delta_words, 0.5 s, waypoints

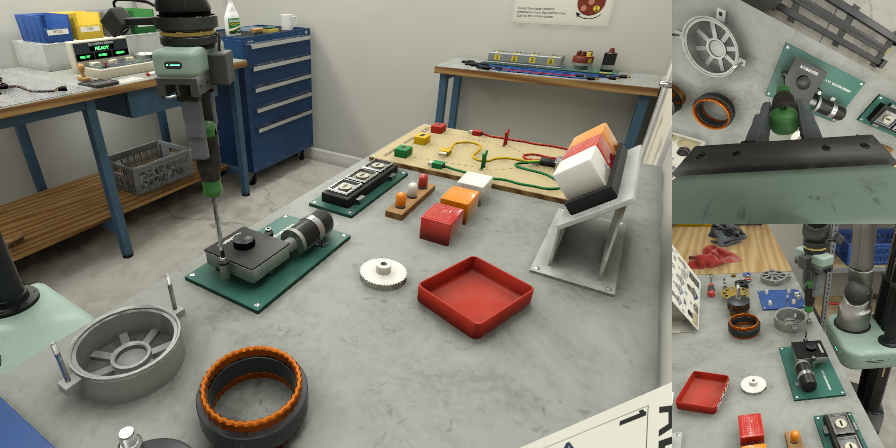R -169 188 554, 0 100 0, 7 0 100, 31. Base. Camera 415, 0 48 88, 100 0 0

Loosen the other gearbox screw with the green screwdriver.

R down 2 near 3 ccw 66 close 9 B500500500
